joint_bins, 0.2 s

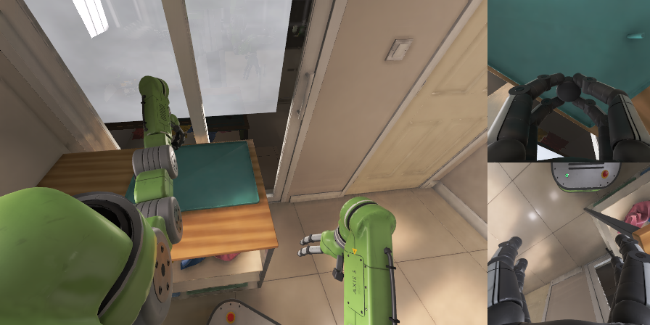R joints -15 -52 96 74 105 165 30, 369 -119 59, 0 0 -100, 0 100 0, 126, tips 18 -74 147, 18 74 147, -18 74 147, -18 -74 147. L joints 40 51 30 30 121 146 62, 541 584 131, 0 0 -100, -94 33 0, 10, tips 19 13 145, 18 -13 145, -18 -13 145, -18 12 145. Torso joints 631. Base. Head 25 46. Camera 106 36 659, 63 29 -72, 42 -91 0

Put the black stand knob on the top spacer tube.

128 128 128 128 128 128 128 255 128 128 128 128 128 128 128 128 128 128 128 128 141 128 132 128 121 137 136 0 128 128 128 128 128 128 128 128 128 128 128 128 128 128 128 128 128 128
